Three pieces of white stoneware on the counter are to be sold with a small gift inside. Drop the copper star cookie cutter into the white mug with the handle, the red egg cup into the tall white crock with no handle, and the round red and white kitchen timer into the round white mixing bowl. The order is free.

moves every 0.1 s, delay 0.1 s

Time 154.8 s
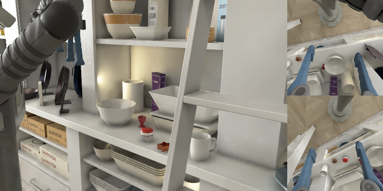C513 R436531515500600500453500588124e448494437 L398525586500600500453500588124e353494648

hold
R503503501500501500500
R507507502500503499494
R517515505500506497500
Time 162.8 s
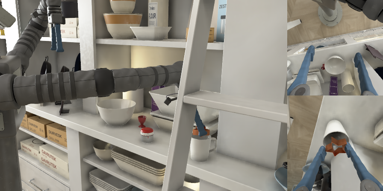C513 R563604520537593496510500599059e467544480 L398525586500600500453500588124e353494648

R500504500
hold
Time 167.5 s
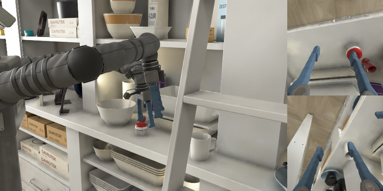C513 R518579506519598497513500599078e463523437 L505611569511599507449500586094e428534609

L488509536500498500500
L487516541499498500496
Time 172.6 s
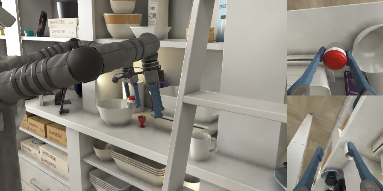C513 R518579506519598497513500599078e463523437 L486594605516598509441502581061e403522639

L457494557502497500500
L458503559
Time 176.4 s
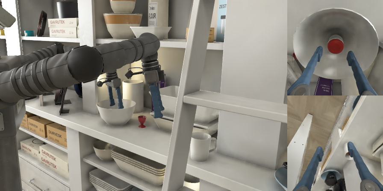C513 R518579506519598497513500599078e463523437 L464604636514599510440501580078e377529658

L535465473504518494500
L543483467504522494491
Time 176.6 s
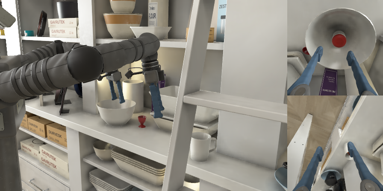C513 R518579506519598497513500599078e463523437 L468597632519598511447501585071e379526657

L549498462503524495500
L552507460502525496500
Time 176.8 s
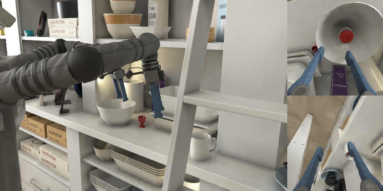C513 R518579506519598497513501599078e463523437 L476595627523597510458500591068e385525654

L553511460501524497500
L551514463501521498500
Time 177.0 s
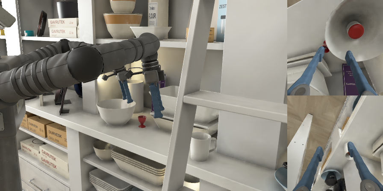C513 R518579506519598497513501599078e463523437 L484597620525597508471500596068e392526650

L541514470500516499500
L530511479500511499500
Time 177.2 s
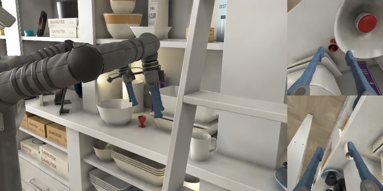C513 R518579506519598497513501599078e463522437 L492599615526596505481500598068e399527645

L518506488
hold
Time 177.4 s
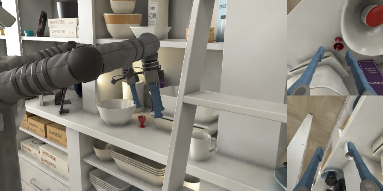C513 R518579506519598497513501599078e463523437 L495600613526596504485500599068e401528644

hold
hold
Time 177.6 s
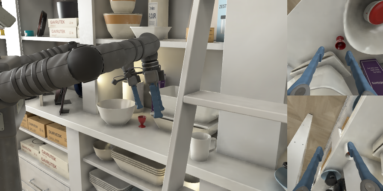C513 R518579506519598497513500599078e463523437 L496601612527596504486500599068e403529643

hold
L501504501500501500497
L502509503500501500495
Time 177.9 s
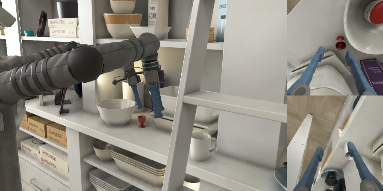C513 R518579506519598497513500599078e463523437 L496601612527596504486500599068e403529643

L504517505
L507526508
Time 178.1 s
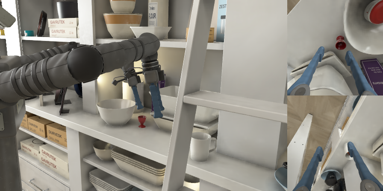C513 R518579506519598497513500599078e463523437 L497602612527596503487500599063e403530643

L510535511
L511541513500500499500
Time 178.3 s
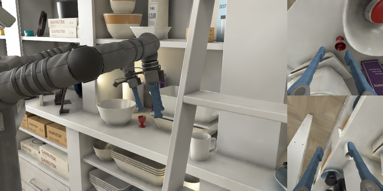C513 R518579506519598497513500599078e463523437 L497605613527596503487500599063e403531643

L511542513
L509538512
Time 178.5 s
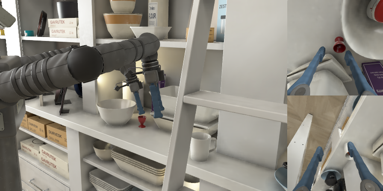C513 R518579506519598497513500599078e463523437 L500613615527596503487500599063e405537642

L507529509500500499497
L505520507
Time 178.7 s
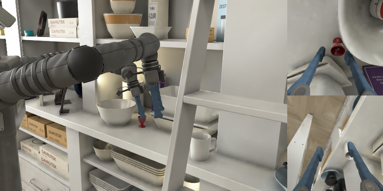C513 R518579506519598497513500599078e463523437 L501619617527596503487500599063e406540642

L503511504
L502505502
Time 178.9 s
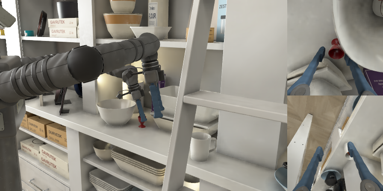C513 R518579506519598497513500599078e463523437 L502622618528596503487500599061e406541642

hold
hold
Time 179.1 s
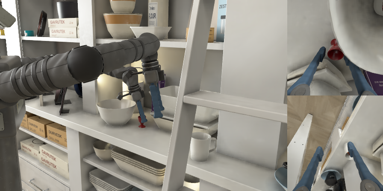C513 R518579506519598497513500599078e463523437 L502623619528596503487500599060e406542642

hold
hold
hold
L500500500500500500466
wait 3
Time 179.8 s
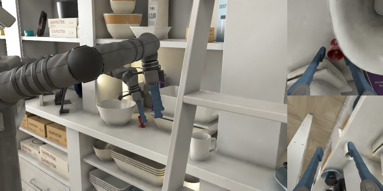C513 R518579506519598497513500599078e463523437 L502623619528596503487500599060e406542642

hold
hold
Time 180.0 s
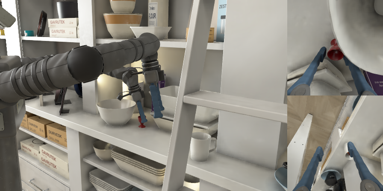C513 R518579506519598497513500599078e463523437 L502623619528596503487500599046e406542642

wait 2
L499497499
L498490499501499500500
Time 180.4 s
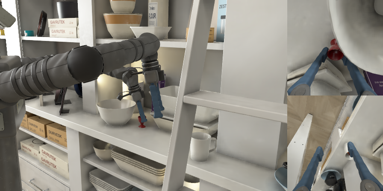C513 R518579506519598497513500599078e463523437 L502623619528596503487500599042e406542642

L497477498502498499500
L495461496503496499500
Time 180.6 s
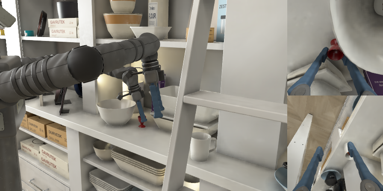C513 R518579506519598497513500599078e463523437 L502621619528596504487500599042e406540642

L493446495504494498500
L491435494504493497500
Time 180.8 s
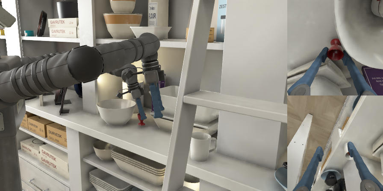C513 R518579506519598497513500599078e463523437 L501615618529596506485498599042e405535642

L490429496506490496500
L489427501508488495500
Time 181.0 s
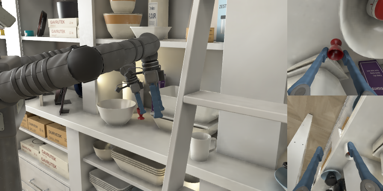C513 R518579506519598497513500599078e463523437 L500605617530595510481496598042e403529642

L488432507510484494500
L488442514511482493500
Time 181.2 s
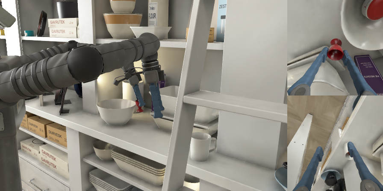C513 R518579506519598497513500599078e463523437 L498596617532594514476494597042e402525642

L489454521512480492500
L491464525513479491500
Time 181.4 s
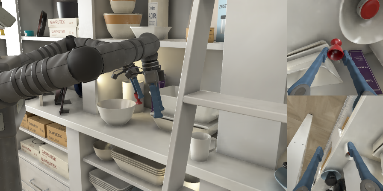C513 R518579506519598497513500599078e463523437 L496584619534591525464489593042e399516641

L492473529514479491500
L492479530514479491500
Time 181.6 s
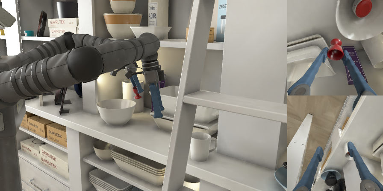C513 R518579506519598497513500599078e463523437 L495580622535588532455485588042e398514640

L493484532514479491500
L493488533514479491500
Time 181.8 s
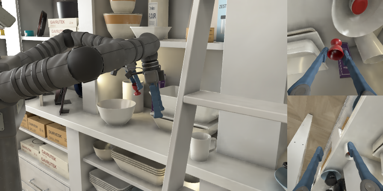C513 R518579506519598497513500599078e463523437 L493575628535582545442481579042e398510638

L493490534513479491500
L492492534513479491500
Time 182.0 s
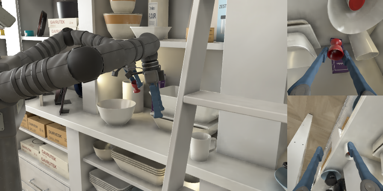C513 R518579506519598497513500599078e463523437 L492574634533577555433478571042e399508636

L493492534514479491500
L493492533514479491500
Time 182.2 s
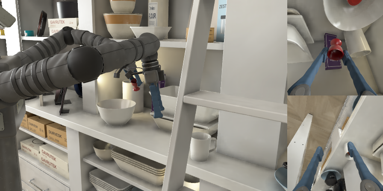C513 R518579506519598497513500599078e463523437 L491573638530573561426477563042e399508636

L493492533514480491500
L492492533514480491500
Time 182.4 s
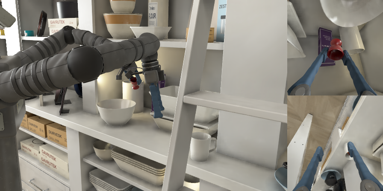C513 R518579506519598497513500599078e463523437 L490571644525565572416477550042e402507632

L492492533514480491500
L492492534513479491500
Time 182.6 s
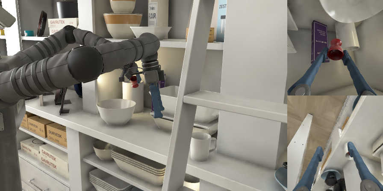C513 R518579506519598497513500599078e463523437 L489570650520558579410478539042e404506630

L492492535513479491500e517507486
L492492537513479491500e517510487
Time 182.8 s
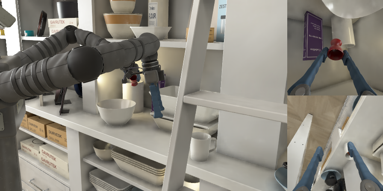C513 R518579506519598497513500599078e463523437 L487569655513552585406480526042e406507627

L492492541514479491500e517514489
L492493546514479491500
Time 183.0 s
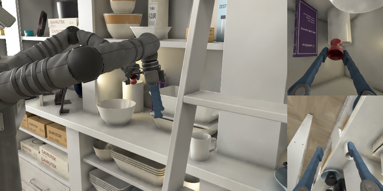C513 R518579506519598497513500599078e463523437 L486568661505545589402483514042e409509626

L493493553514480491500
L494493561514481491500
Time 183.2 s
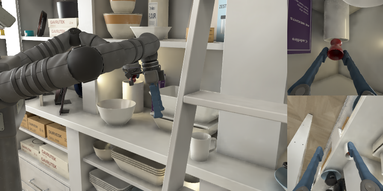C513 R518579506519598497513500599078e463523437 L485567669496538592401488501042e412512624

L495494566512483492500
L497495567510486494500
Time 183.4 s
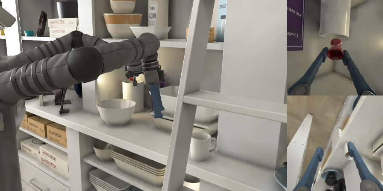C513 R518579506519598497513500599078e463523437 L484566676490534594401491492042e413514624

L498496559507490495500
L499498545505494497500
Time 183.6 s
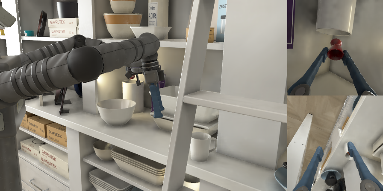C513 R518579506519598497513500599078e463523437 L484565689481528594402497481042e417523623

L500499530
L500499516
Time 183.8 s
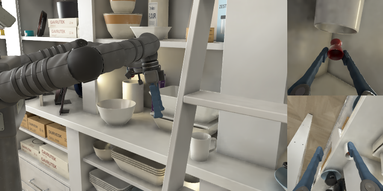C513 R518579506519598497513500599078e463523437 L484564696478526594403499477042e418526624

L500500507501500500500
hold
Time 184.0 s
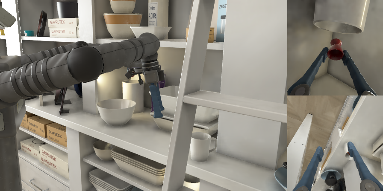C513 R518579506519598497513500599078e463523437 L484564699478525594403500477042e418527624

hold
hold
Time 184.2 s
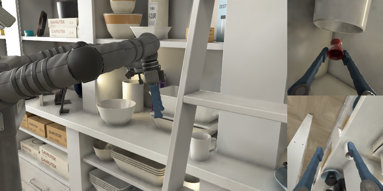C513 R518579506519598497513500599078e463523437 L484564699478525594403500477042e418527624

L500503501498500500500
L500506501496500499500
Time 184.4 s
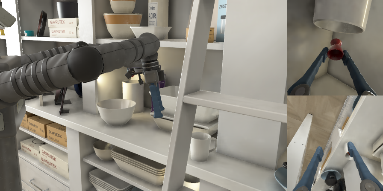C513 R518579506519598497513500599078e463523437 L484564699478525594403500477042e418527624

L500513502493500498500
L500518503490500497500
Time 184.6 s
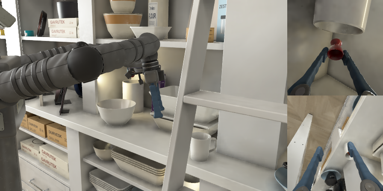C513 R518579506519598497513500599078e463523437 L484566699478527594403500477042e418527624

L499523504488500497500
L499526505486500497500
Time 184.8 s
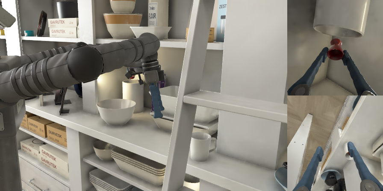C513 R518579506519598497513500599078e463523437 L484570700478534591403500477042e417528626

L499527505485500496500
L499528505484500496500
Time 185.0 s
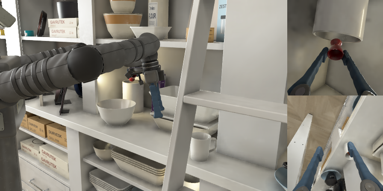C513 R518579506519598497513500599078e463523437 L483574701479542588403500477042e417530627

L500528504484500496500
L500529504484501496500
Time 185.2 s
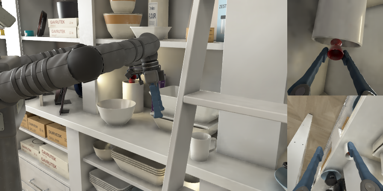C513 R518579506519598497513500599078e463523437 L483577701480548585403500477042e416530628

L500528504485501496500
L499528504485500496500
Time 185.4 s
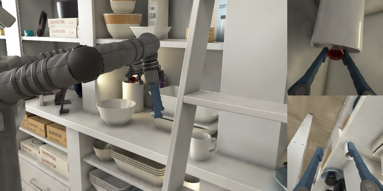C513 R518579506519598497513500599078e463523437 L483582702481556581403500477042e416532630

L499528504485500496500
L500528505484500496500
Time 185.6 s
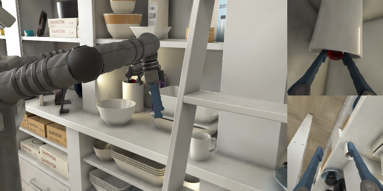C513 R518579506519598497513500599078e463523437 L483587702482564575403500477042e415535631

L500527504484500496500
L500527504485500496500
